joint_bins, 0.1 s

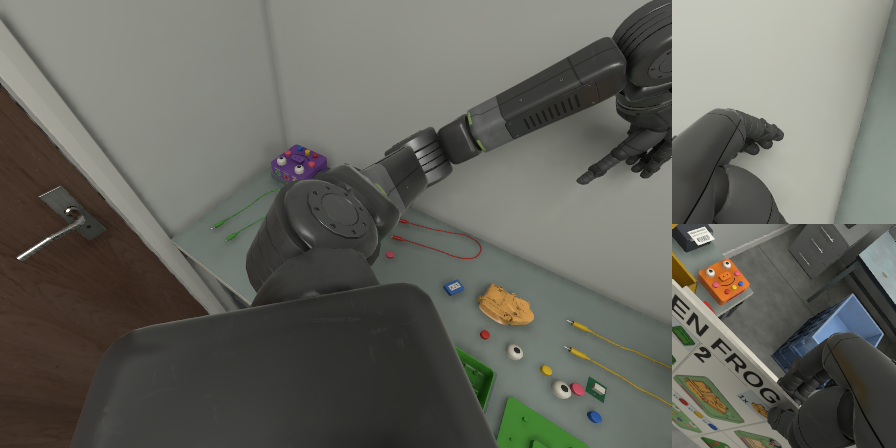R joints 161 67 -114 98 -79 115 -125, 320 -406 571, -20 11 -97, 84 -49 -23, 0, tips 15 41 123, 21 54 125, 4 52 124, -13 50 121, -27 51 108. L joints 60 45 -23 95 50 -100 20, 539 343 364, 0 0 -100, -100 0 0, 96, tips 15 12 123, 21 -106 124, 4 -106 125, -13 -107 122, -28 -104 102. Torso joints 379. Base. Head 79 50. Camera 6 75 667, 12 63 -77, 98 -19 0

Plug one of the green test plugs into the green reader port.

128 128 128 128 128 128 128 0 128 128 128 128 128 128 128 128 128 128 128 128 128 128 128 128 128 128 128 128 128 128 255 128 128 128 128 128 128 128 128 128 128 128 128 128 128 128 128 128 128 128 128 128
